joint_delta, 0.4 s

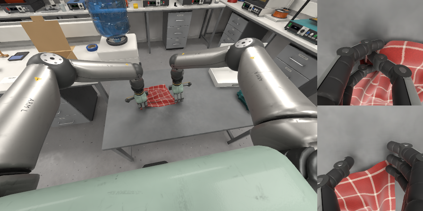R joints 95 23 -124 73 -67 8 -38, 610 -242 801, 0 -14 -99, -100 1 0, 55, tips 0 -37 145, 23 36 147, 0 36 147, -23 35 146. L joints 94 4 -122 74 -60 12 -4, 575 28 799, 1 0 -100, 97 25 1, 0, tips 0 4 144, 23 12 141, 0 -12 147, -23 8 141. Torso joints 713. Base. Head -10 55. Camera 125 -13 1429, 56 -10 -82, -17 -98 0

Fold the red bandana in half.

R512507503521490495508501t500500500i500499500m500500500r500507502 L497500498499501499500501t500478486i500500500m500519493r500501499
